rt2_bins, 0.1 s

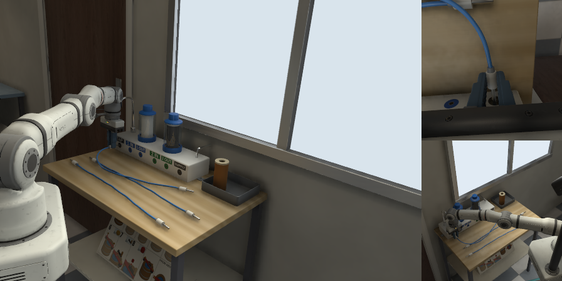R 413 680 46, -3 -1 -100, -42 91 0, 14. Camera 134 -813 616, 43 84 -33, 90 -43 8

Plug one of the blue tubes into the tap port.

0 128 128 128 128 128 128 255
